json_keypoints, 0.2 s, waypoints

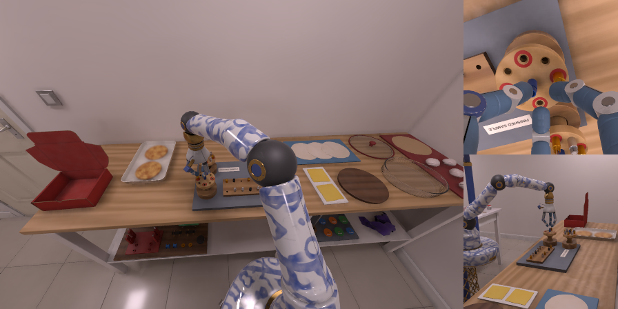R 470 367 163, 1 1 -100, 58 81 2, 19, tips 0 -17 146, 15 9 146, -15 9 147. Base. Camera 24 164 685, 74 11 -66, 15 -99 0
{"arm": {"points": [468.3, 365.7, 283.4, 458.4, 350.9, 163.1, 481.4, 382.9, 163.7], "thumb": [0.0, -17.4, 146.3], "index": [15.2, 9.1, 146.3], "middle": [-15.5, 9.3, 146.8]}, "base": [0.0, 0.0, 0.000]}

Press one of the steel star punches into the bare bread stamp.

{"arm": {"points": [474.2, 326.4, 283.4, 462.9, 312.5, 163.1, 488.9, 342.2, 163.7], "thumb": [0.0, -17.0, 145.9], "index": [15.2, 9.2, 146.2], "middle": [-15.4, 9.2, 146.8]}, "base": [0.4, 1.0, 0.000]}
